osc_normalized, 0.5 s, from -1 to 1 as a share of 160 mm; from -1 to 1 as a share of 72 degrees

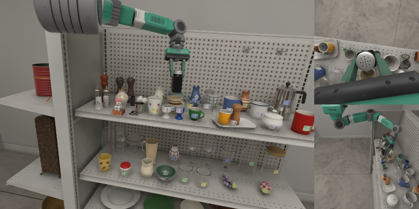R 498 -205 220, -37 -13 -92, -35 94 1, 44. Base. Camera -419 -268 358, 94 15 -31, 18 -98 6

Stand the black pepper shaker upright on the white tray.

[0.035, -0.686, 0.010, 0.005, 0.002, 0.427, 0.38, 0.000, 0.000, 0.000]
